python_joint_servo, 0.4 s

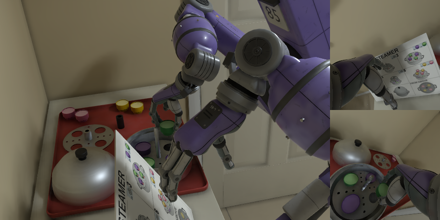R joints 3 125 55 139 89 -101 127, 414 -251 117, 0 -1 -100, 57 -82 1, 39, tips 15 20 124, 24 73 125, 6 75 125, -10 43 56. L joints 155 43 -73 105 86 -102 60, 520 143 275, 0 0 -100, -100 0 0, 96, tips 15 12 123, 21 -106 124, 4 -106 125, -13 -107 122. Torso joints 236. Base. Camera 738 577 693, -31 -80 -51, -91 40 -7
right.servo_j([0.049, 2.182, 0.961, 2.431, 1.559, -1.764, 2.217])
right.gripper.move(0.039)
right.move_thumb(0.015, 0.020, 0.124)
right.move_index(0.024, 0.073, 0.125)
right.move_middle(0.006, 0.075, 0.125)
right.move_ring(-0.010, 0.043, 0.056)
left.servo_j([2.702, 0.758, -1.271, 1.824, 1.493, -1.776, 1.040])
left.gripper.move(0.096)
left.move_thumb(0.015, 0.012, 0.123)
left.move_index(0.021, -0.106, 0.124)
left.move_middle(0.004, -0.106, 0.125)
left.move_ring(-0.013, -0.107, 0.122)
torso.move(0.236)
base.move(0.000, 0.000, 0.000)

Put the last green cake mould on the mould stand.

right.servo_j([0.044, 2.186, 0.962, 2.433, 1.563, -1.757, 2.224])
right.gripper.move(0.024)
right.move_thumb(0.016, 0.030, 0.123)
right.move_index(0.024, 0.067, 0.124)
right.move_middle(0.006, 0.069, 0.124)
left.move_index(0.021, -0.107, 0.123)
